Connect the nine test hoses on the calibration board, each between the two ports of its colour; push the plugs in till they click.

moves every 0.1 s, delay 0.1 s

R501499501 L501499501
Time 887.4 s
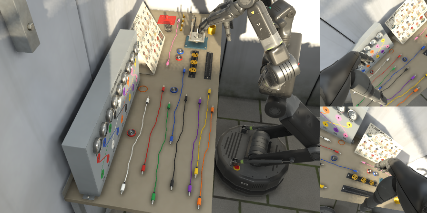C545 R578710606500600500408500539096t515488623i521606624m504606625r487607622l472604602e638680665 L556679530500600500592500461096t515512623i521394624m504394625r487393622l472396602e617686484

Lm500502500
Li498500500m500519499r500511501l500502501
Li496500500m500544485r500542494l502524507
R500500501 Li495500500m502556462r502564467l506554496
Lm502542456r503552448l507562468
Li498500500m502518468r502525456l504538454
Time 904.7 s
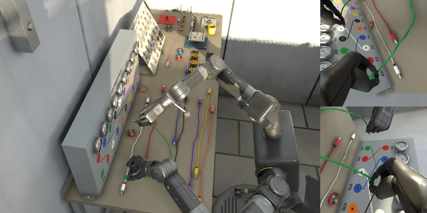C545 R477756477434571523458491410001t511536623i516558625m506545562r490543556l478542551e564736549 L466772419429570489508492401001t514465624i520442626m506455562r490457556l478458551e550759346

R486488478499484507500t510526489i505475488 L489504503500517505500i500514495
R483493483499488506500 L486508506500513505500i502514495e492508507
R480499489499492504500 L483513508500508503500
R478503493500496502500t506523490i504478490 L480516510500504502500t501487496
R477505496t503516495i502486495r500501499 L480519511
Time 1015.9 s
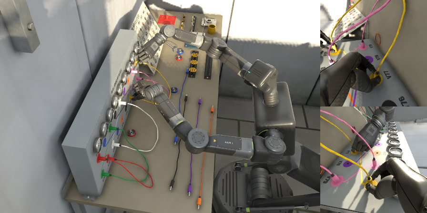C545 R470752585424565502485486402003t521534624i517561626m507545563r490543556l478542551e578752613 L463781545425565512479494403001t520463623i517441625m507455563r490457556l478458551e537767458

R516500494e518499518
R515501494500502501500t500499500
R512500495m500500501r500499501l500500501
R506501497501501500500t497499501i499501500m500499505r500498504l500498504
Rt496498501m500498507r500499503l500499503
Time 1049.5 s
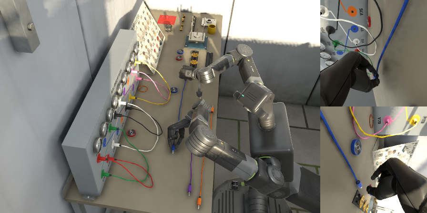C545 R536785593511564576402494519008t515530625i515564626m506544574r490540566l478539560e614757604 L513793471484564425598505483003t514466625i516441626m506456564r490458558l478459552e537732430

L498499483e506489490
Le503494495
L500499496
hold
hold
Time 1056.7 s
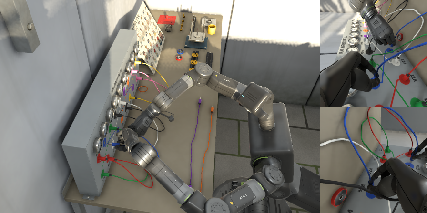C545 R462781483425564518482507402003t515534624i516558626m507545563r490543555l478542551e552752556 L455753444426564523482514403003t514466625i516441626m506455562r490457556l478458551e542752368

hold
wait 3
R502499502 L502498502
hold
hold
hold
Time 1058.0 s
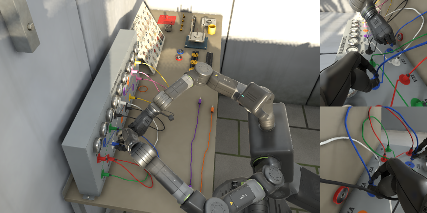C545 R462782484425564518482507402003t514534624i516558626m507545563r490543555l478542551e553753557 L455753445426564523482514403003t514466624i516441626m506455562r490457556l478458551e542752368

R495499502 L496498503500502499500
R494499502 L495499503
R493499502 L494498502
R493499502 L493498502
R493499504 L493498502
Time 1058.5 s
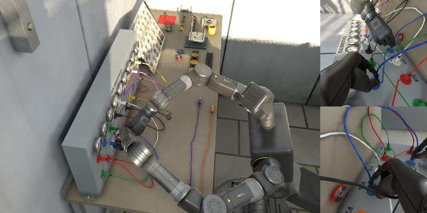C545 R459782484426565517483507402003t514534624i516558626m507545563r490543555l478542551e551754555 L452753445428565524480514403003t514466624i516441626m506455562r490457556l478458551e539752371

R493499504 L492500502
R493499504 L492500501e494497510
R492499504t502515495i503484494 L492500501t502485495i503516494
R490500505t502518494i503482493 L490500501t501482494i503518493
R490501505t502521492i504479491 L490501502t501479492i503521491
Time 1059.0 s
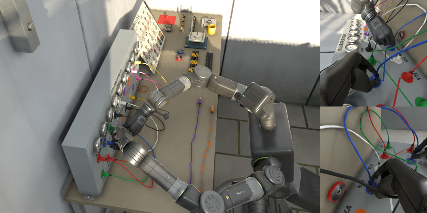C545 R456781485426565517483507402002t515534624i516558626m507545563r490543555l478542551e550755553 L449752446428565524480514403003t515466624i516442626m506455562r490457556l478458551e538751375

Rt502524491i504477490 Lt501476491i503523490
R496500504500500500500t503526489i505474488 Lt502473489i505525488
Rt502529488i504472487 Lt502471488i505528487
hold
Rt503532485i506468483 L496500500t503467485i505531484
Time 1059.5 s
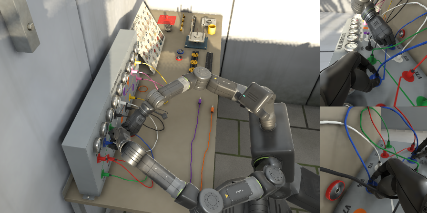C545 R455782485426565517484507402002t516534624i517558625m507545563r490543555l478542551e550756552 L448753446428565524480514403002t515465624i517442626m506455562r490457556l478458551e537751377

R494500505t503535483i506466481e499498497 L494501500t503465482i506534481
R491500507i506465480 L491501501t503465482
R488500508t504535482 L487502501t503465482i506535480
R485501510 L484502500
R483502511 L482503500t504465483
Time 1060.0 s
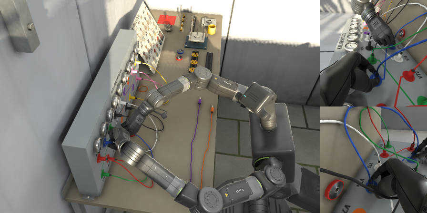C545 R454781486426565516484507401001t517535624i517558626m507545563r490543555l478542551e550756552 L447752446428565525480514403001t516464624i517442626m506455562r490457556l478458551e536751378

R482503512 L481504500
L482505500
hold
hold
L487505499499498500500
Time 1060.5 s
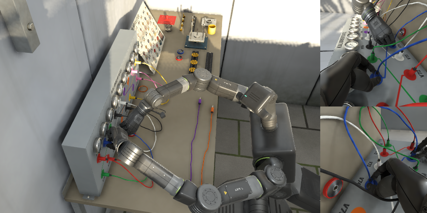C545 R453781486425565515485506401001t519536624i517559626m507545563r490543555l478542551e549757550 L445752446428565525479514403001t520464624i517441626m506455562r490457556l478458551e535752381

hold
hold
R489502509t501533483i506464480 L489504499t500474488i504529486
R491501508t499525489i504472487m500500502r500499502l500499501 L491503500500499500500t500491497i501510497
R495500506500501500500t497508497i501490496m500499506r500498506l501499503 L495501500t500501500i500499500
R500497503500500500500t496495500i498503499m500497508r500499506l501498507 L500499500t500501500i500499500
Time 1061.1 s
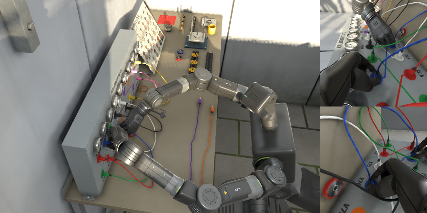C545 R453781486426565516485506401001t519536624i517559626m507545563r490543556l478541551e549757550 L445752446428565525479514403001t520464624i517440626m506455562r490457556l478458551e534752381

R508492501t496493501i498505500m499499508r500498508l501499505 L509496499t499502500i500499500
R519486499t496493501i498504500l500499503 L520493497t499502500i500499500
R536480498m500501503l500500502e513480519 L535491492t498504500i499497499m500501502r500501501l500501501e520495472
R549476498501502501500t500499500m500500502 L547489487500498501500t497504500m500501506r500501502l500500503
R556477499501504500500i500499500r500500501l500500502 L551492485499496500500t497503500i499498499r500502506l500501504
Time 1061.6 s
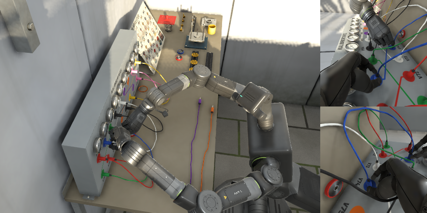C545 R458778486426565516485506401010t515529624i515565626m506544573r490540565l478539557e552753556 L450751445428565524480514403006t520468624i517438626m506455563r490457556l478458551e539751373

R557480498500507498500 L548497486499493499500t497501500i499500500r500501504l501503504
R557482497499511496500e519473512 L542500489498490496500m500502504r500502504l501502505
R557482495499514495500e517469503 L537500491498487495500m500502504r500502503l500500503
R553483496499516495500e514470496 L533499491497485494500m500501504r500501503l500499503
R547485500500518495500l501500501e512473493 L529503489497483493500l500500502
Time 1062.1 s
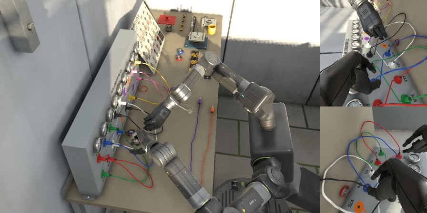C545 R485768484430567525472507404009t515529624i515564626m506543574r490540566l478539559e562739564 L472749438427567513493512401009t516470624i515436626m507458570r490460562l478461557e553748357

R536489506500520496500e510476490 L523506485496482494500m500499502r500500502
R527493511501521496500e509479490 L519510481496481495500r500500502
R521497516501521496500e508482490 L516513478496481496500m500499502r500499501
R519497518501521497500 L515514477496480496500r500499501l501500500
R518497519502521497500 L515513477495480496500
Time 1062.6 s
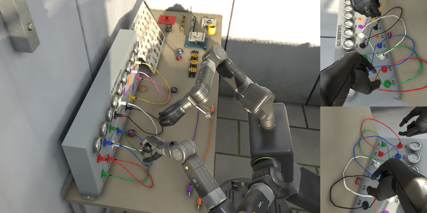C545 R503764488446571546443510418009t515529624i515564626m506543574r490540566l479539560e567727560 L483754428433573488524506403009t516470624i515436626m507457573r490461566l478461559e561746352

R517498519502521497500 L515513477495480496500e509495496
R516497518502521497500 L514513477495481496500
R515497517501520498500 L513512479496482496500
R512498513501515498500 L510510484496486497500
R508499510501510499500 L506507490497491498500
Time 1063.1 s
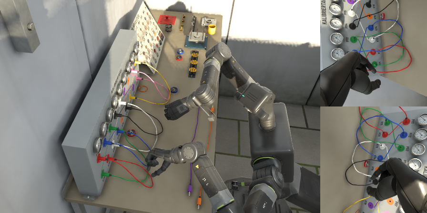C545 R511763497468571563419515443009t515529624i515564626m506543574r490540566l479539560e570721556 L490761416446575462554497416009t516470624i515436626m507457574r490460566l479461559e565744349

R504499506501505499500 L504503495498495499500
hold
hold
hold
B499499500
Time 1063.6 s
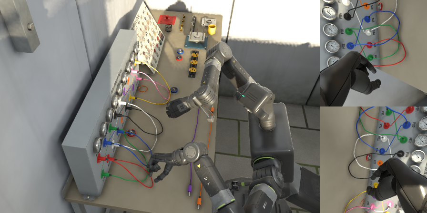C545 R513763500475571566415516451009t515529624i515564626m506543574r490540566l479539560e570720555 L491763412451575456561493421009t516470624i515436626m507457574r490460566l479461559e565744349

B493495500
R502499501 B482488500
B469480500
B458473500
B451468500
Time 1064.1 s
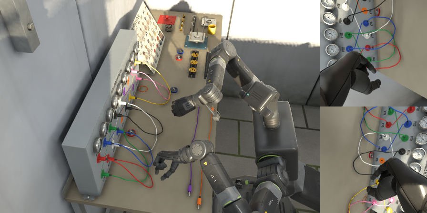C545 R523763504475571566415517450009t515529624i515564626m506543574r490540566l479539560e578720558 L500763416451575456561493421009t516470624i515436626m507457574r490460566l479461559e573744352

B450467500
B453469500
B459474500
B470481500
B483488500
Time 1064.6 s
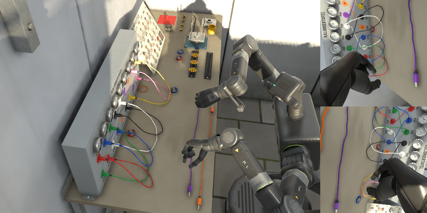C545 R550762516475571566415516450009t515529624i515564626m506543574r490540566l479539560e604720570 L528762428451575456561493421009t516470624i515436626m507457574r490460566l479461559e599744364

hold
hold
hold
hold
hold
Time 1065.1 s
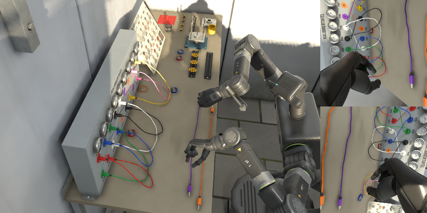C545 R551763517476571566415517450009t515529624i515564626m506543574r490540566l479539560e609720572 L529764429451575456561493421009t516470624i515436626m507457574r490460566l479461559e604744366

hold
hold
hold
hold
hold
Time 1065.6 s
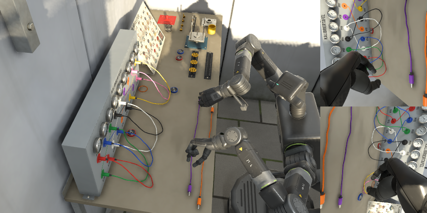C545 R552763517475571566415516450009t515529624i515564626m506543574r490540566l479539560e609720572 L530763429451575456561493421009t516470624i515436626m507457574r490460566l479461559e604744366

hold
R503501503500503501500 L503501498500498501500
R505505505500506502500 L503505495499495502500
R509511509501510504500 L505510490499490503500
R511515512502514505500 L507514486499486504500
R514518515502518506500 L508518482498483504500
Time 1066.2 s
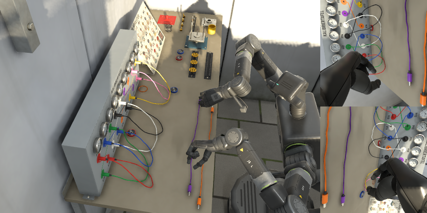C545 R554765518478570568411514457009t515529624i515564626m506543574r490540566l479539560e609720571 L531765427452574452566494425009t516470624i515436626m507457574r490460566l479461559e604745365

R514519515502520506500 L509520481498482505500
R515520516502520506500 L508520481498482505500
R515521516502520506500e495499488 L509520481498482505500
R515520517502520507500 L508519481498482505500
R515519517502520507500 L509519481498482505500
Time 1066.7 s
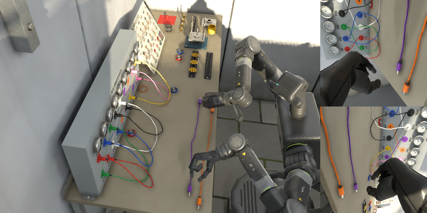C545 R561774526494566575401506487009t515529624i515564626m506543574r490540566l479539560e607719567 L534774417463569438585499447009t516470624i515436626m507457574r490460566l479461559e605749364

R514519516502519506500e496499486 L508518481498482505500e496502500
R513518515502517505500e499494483 L508517483498483505500e496501502
R510513511501514505500e500494486 L506512487498487504500
R508508508501509503500 L505508492498492502500
R504504504500505501500 L503504496499496501500
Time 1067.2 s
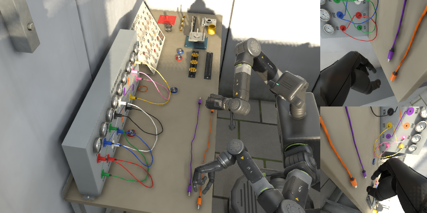C545 R567783533510564576401496517009t515529624i515564626m506543574r490540566l479539560e606718561 L538783408476565428596505473009t516470624i515436626m507457574r490460566l479461559e604751364

hold
R501499501
hold
hold
R501505501 L501504501
R501511501 L500510501
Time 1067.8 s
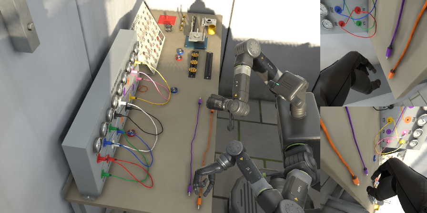C545 R568784534513564576402495521009t515529624i515564626m506543574r490540566l479539560e605718560 L539785407478564426597506476009t516470624i515436626m507457574r490460566l479461559e603751364

R501520500 L500519501500499499500
R501525500500499501500 L500524500
R501525500 L501524501
R501521500 L502521500
R501513500 L502513501
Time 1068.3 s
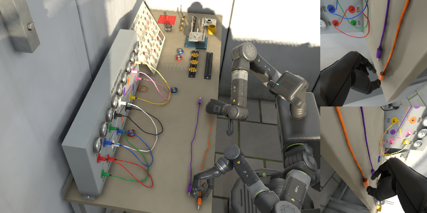C545 R568794534512564576402494520009t515529624i515564626m506543574r490540566l479539560e601723558 L539794406480564426597505477009t516470624i515436626m507457574r490460566l479461559e602754364

R501507501 L501506501
L501501501
hold
hold
R501499501t503502501i501496500 L500499500t502499501i500504500
Rt502504501i501494500 L500498500t502496501i501506500
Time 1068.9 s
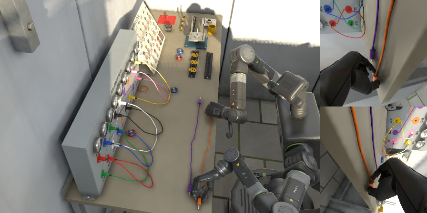C545 R568798533512564576402494520009t513530624i515564626m506543574r490540566l479539560e599725557 L539797407479564426597505477009t513470624i515436626m507457574r490460566l479461559e601755364

Rt502505500i501493499 Li501506500
Rt502507500i500493500 Lt502494500i501506500
Rt502503499i500497499 Lt502497499i500503499
Rt502509498i501493498m500500499r500500499l500500499 Lt502492497i501508497m500500499r500500499
Rt503514495i502487494m500500497r500500497l500500497 Lt502486496i502513495m500500497r500500497l500500497
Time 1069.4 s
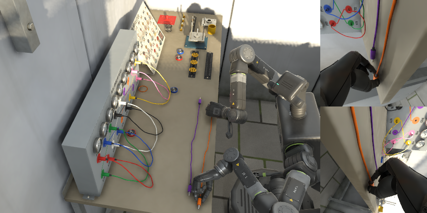C545 R568797533512564576402494520003t513532625i516559627m506543574r490540566l479539560e599725558 L539797407479564426597505477004t514468625i516441626m507457574r490460566l479461559e601755364

R501499501t503518494i503483493 Lt503484495i503515495
Rm500500497r500500497l501500497 Lt502489497i501509497m500500497r500500497
Rt503515495i503486495m500500497r500500497l501501498 Lt502493498i501507498m500500497r500500497l501500498
R501497500t503513496i502488496m500500497r500500497l501501498 L502496502t502488496i502512495m500500497l501499498
R501492499t503514496i502487496m500500497r500500497l500500498 L502492503t502487496i502513495m500500497r500500497l501499498e500493502
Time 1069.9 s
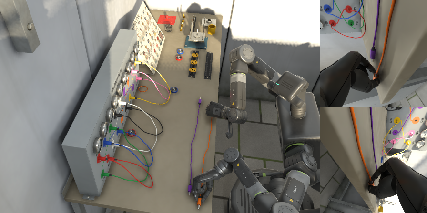C545 R568797533512564576402494520002t513534624i516558625m506544570r490540562l479540556e599725558 L539797406479564426597505477003t514467624i516442626m507456570r490460562l479460556e601755364

R499485498500499500500i502486495m500500497r500500497l500500498e507491499 L502484507t502486496i502513495m500500497r500500497l500500498
R497477498500498499500m500500497l500500498 L502477513500502499500m500500497l500500498
R493472501499494499500m500500497r500501497l500501498 L501471524499506498500m500500497r500499497l500500498
R487471506498489498500m500500497l500501498 L500470536499511497500
R482472512497485497500 L499471547499515495500m500500497l500499498
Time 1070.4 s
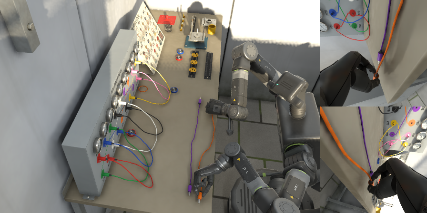C545 R567790532510564576402495517002t514534624i517558626m506544566r490540559l479540553e603721559 L539790411478564427596504474002t514467624i516442625m507456566r490460558l479460553e600750366

R479472515496482496500 L499472554500517494500e484474525
R477472517496480496500t503516495i502485494m500501499r499501499l500501499 L498472558500519493500m500499498r499499499e484473528
R477473517496480496500t503519494i502482493 L498473558500519493500e485475529
R477473517496480497500t503521492i502480491 L498473557500519493500t502484495i502514495r499498499l500499500e486478529
R477473517496480497500t504524491i503477490r500502499 L498473556500519494500t502486496i502513496e487480530
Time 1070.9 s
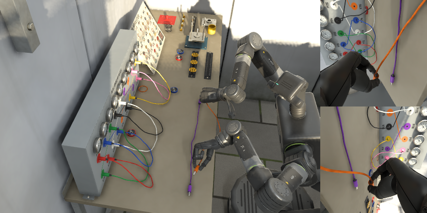C545 R555777539492569572401502488002t514534624i517558626m506545563r490541556l478542551e613719577 L537777437465567434585494448003t514467624i516442625m507455563r490459556l478459551e592738379

R477472517497480497500t505527489i505475488 L498473556500519494500t502485495i502514495e487483530
R478473516497481496500t505529488i505473487 L498474555500518494500t502487496i502514495e487485531
R481478514497484497500 L498478546500516495500t502484495i503517494e490489526
R486484510498488498500 L499483533501512496500t502481493i503519492
R492490506499492499500i504472486 L500490519501507498500t503478492i504522491
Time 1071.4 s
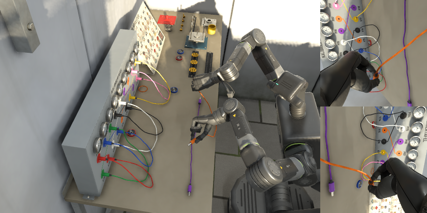C545 R544765546475574563410506458001t513534624i517557626m506545563r490543556l478542551e621724592 L536765463454570446565485425003t514466624i516442626m507455563r490457556l478458551e586730394

L500495508t502486496i502514495
Rt505521492i502479491 L501498501500501500500i502513495
Rt505513496i501487495m500500499
L501499499
Rt508512497i493487495
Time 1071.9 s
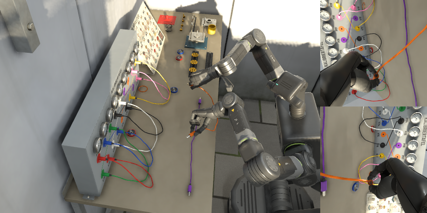C545 R541763548472575560413507451000t511536623i525555625m506545563r490543556l478542551e622726594 L536763468452572450559484421003t513466624i516442625m507455563r490457556l478458551e585729397

Rt509513497i499486495
hold
R501499499t503515495i501487495m500500501 L500499499
hold
hold
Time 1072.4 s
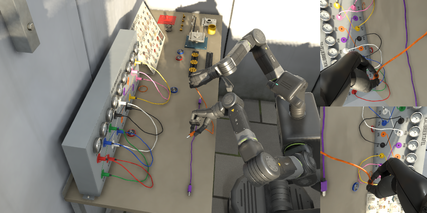C545 R541763548472575560413506451003t517533625i516558626m506545562r490543556l478542551e622726594 L535763469452572450559484421003t513466624i516442625m507455563r490457556l478458551e585729397

Rt500514495 L501499499
hold
hold
B506506500
Rt500514496 B517516501
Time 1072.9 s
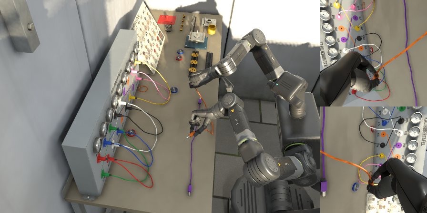C545 R541763548472575560413507451003t516534625i516558626m506545563r490543556l478542551e622726594 L535763468452572450559484421003t513466624i516442625m507455563r490457556l478458551e585729396

B529527501
B537535502
B541539502
B540538502
B534533501
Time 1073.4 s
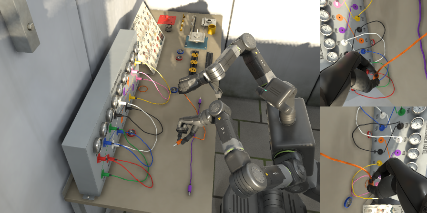C545 R524763535472575560413507451003t515534625i516558626m506545563r490543556l478542551e604726582 L518763456453572449560484422003t513466624i516442625m507455563r490457556l478458551e569729384

Rt500514496i503486495 B524523500
B512511500
hold
hold
hold
